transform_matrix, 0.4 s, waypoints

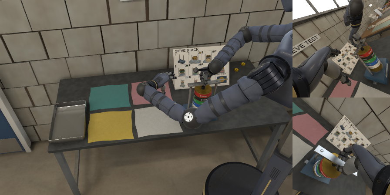R 454 -9 293, -2 -2 -100, 77 -63 -1, 21, tips 14 29 124, 24 65 125, 7 65 126, -10 42 56, -22 42 51. L 553 205 348, 2 -57 -82, -3 82 -58, 96, tips 15 12 123, 21 -106 124, 4 -106 125, -13 -107 122, -28 -104 102. Base. Camera -143 1088 1324, 51 -51 -69, -73 -69 -3
right matrix: 0.633 0.774 -0.024 0.454 0.773 -0.634 -0.020 -0.009 -0.031 -0.006 -1.000 0.293; gripper: 0.021; thumb: 0.014 0.029 0.124; index: 0.024 0.065 0.125; middle: 0.007 0.065 0.126; ring: -0.010 0.042 0.056; little: -0.022 0.042 0.051
left matrix: -0.999 -0.028 0.020 0.553 -0.034 0.817 -0.575 0.205 0.000 -0.575 -0.818 0.348; gripper: 0.096; thumb: 0.015 0.012 0.123; index: 0.021 -0.106 0.124; middle: 0.004 -0.106 0.125; ring: -0.013 -0.107 0.122; little: -0.028 -0.104 0.102
base: 0.000 0.000 0.000

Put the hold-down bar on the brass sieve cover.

right matrix: 0.633 0.774 -0.024 0.454 0.774 -0.633 -0.020 -0.009 -0.030 -0.006 -1.000 0.292; gripper: 0.007; thumb: 0.017 0.044 0.120; index: 0.023 0.059 0.124; middle: 0.007 0.057 0.123; ring: -0.010 0.043 0.055; little: -0.021 0.041 0.051
left matrix: -0.999 -0.028 0.020 0.553 -0.034 0.818 -0.575 0.205 -0.001 -0.575 -0.818 0.348
